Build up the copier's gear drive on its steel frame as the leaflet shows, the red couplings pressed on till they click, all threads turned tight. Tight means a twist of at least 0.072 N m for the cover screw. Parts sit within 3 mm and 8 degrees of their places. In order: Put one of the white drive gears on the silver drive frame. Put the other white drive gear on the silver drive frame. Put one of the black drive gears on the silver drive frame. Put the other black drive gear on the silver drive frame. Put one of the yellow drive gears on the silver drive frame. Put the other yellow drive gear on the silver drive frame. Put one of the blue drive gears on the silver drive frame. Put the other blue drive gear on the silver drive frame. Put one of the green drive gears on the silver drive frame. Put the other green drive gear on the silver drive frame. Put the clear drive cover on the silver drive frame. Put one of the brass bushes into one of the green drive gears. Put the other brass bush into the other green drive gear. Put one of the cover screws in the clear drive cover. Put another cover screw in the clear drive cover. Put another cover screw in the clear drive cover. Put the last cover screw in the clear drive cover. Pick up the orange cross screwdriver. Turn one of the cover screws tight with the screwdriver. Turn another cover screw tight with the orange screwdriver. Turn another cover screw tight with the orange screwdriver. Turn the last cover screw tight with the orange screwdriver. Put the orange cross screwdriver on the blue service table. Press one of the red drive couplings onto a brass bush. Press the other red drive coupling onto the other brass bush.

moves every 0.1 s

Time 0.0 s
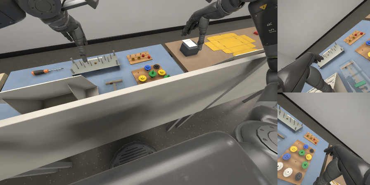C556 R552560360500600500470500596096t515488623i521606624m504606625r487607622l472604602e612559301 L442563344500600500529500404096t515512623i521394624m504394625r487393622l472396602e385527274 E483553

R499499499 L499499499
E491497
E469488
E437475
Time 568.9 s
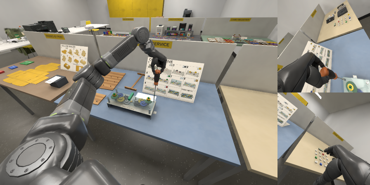C540 R636593246524591535551458575096t515488623i521606624m504606625r487607622l472604602e590587141 L522576387499600501403499476012t515474624i515439626m507455562r489457556l478458551e439560347 E537538

L497500503500452500500e485492497
L496500503500446500500
L496500502500442500500
L496501501500439500500
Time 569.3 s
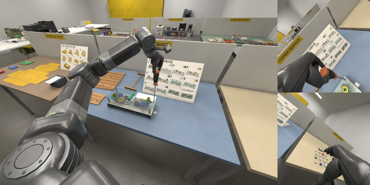C540 R636593246524591535551458575096t515488623i521606624m504606625r487607622l472604602e591587141 L520577388499600500443499418012t515474624i515439625m507455562r489457556l478458551e437557347 E537538

L496501500500437500500
L496501499500449500500e532493503
L499502500500491501500e507496501
L502502501499534501500
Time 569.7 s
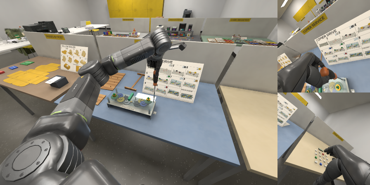C540 R636594246524591535551458575096t515488623i521606624m504606625r487607622l472604602e590587141 L519577388500600500499500400012t515474624i515439625m507455562r489457556l478458551e445555348 E537538

L502501501499557500500
L502501499499562499500
L503501498500561499500
L504501498500561499500
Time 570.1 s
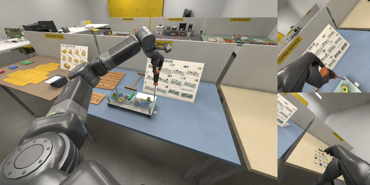C540 R636592246524591535551457575096t515488623i521606624m504606625r487607622l472604602e591587141 L521576387499600500427499432012t515474624i515439625m507455562r489457556l478458551e436558346 E537538

L504501497500559499500
L503501496500557499500
L502500497500541499500
L501500499499520499500
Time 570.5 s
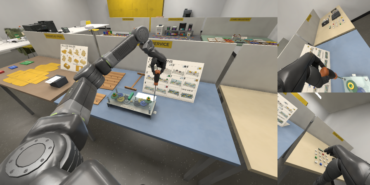C540 R636593246524591535551458575096t515488623i521606624m504606625r487607622l472604602e590586141 L522576386499600501400499498012t515474624i515439625m507455562r489457556l478458551e441560347 E537538

hold
hold
L499500500500495500500
L499499501500489500500
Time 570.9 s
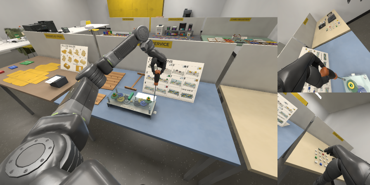C540 R636593246524591535551458575096t515488623i521606624m504606625r487607622l472604602e590586141 L522576386500600500400500501012t516474624i515439625m507455562r489457556l478458551e442560347 E537538

L499498501500489500500
L500497501500492499500
L499497501500490499500
L499498501500485500500
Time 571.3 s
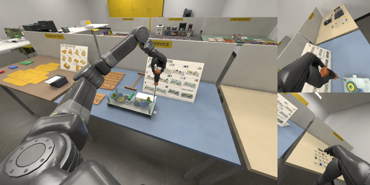C540 R636593246524591535551458575096t515488623i521606624m504606625r487607622l472604602e590586141 L522576386500600500401500486012t515474624i515439626m507455562r489457556l478458551e439560347 E537538

L498499501500475500500
L498499502500465500500
L496500502500455501500
L496500502500447500500
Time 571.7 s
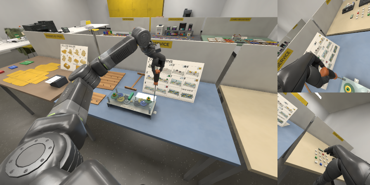C540 R636593246524591535551458575096t515488623i521606624m504606625r487607622l472604602e591586141 L521576387499600500418499443012t515474624i515439626m507455562r489457556l478458551e436559346 E537538

L496500502500441500500
L496500501500439500500
L496501500500438501500
L496502499500440501500e540486503
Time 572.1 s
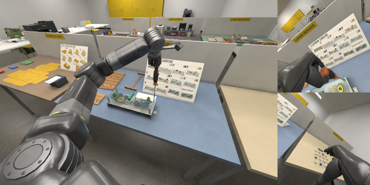C540 R636593246524591535551458575096t515488623i521606624m504606625r487607622l472604602e591586141 L519576388500600500488500401012t515474624i515439626m507455562r489457556l478458551e444557348 E537538

L498502500500471501500e516482500
L500501501500509500500
L500501501499535500500
L500501500499544500500
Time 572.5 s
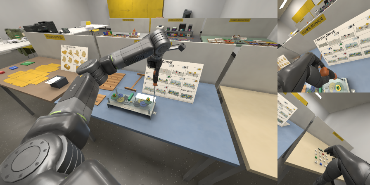C540 R636594247524591535551458575096t515488623i521606624m504606625r487607622l472604602e590587141 L519578388500600500493500400012t515474624i515439626m507455562r489457556l478458551e444554348 E537538

L502501500500546500500
L504501500500547500500
L504501499500547500500
L504501499499546499500
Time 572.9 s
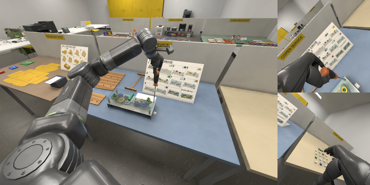C540 R636594247524591535551458575096t515488623i521606624m504606625r487607622l472604602e590587141 L521577388499600501434500425012t518474624i515439626m507455562r489457556l478458551e436557347 E537538

L502501499499532499500t497491498i502511496
L501501500500515499500
Lt494491498
hold
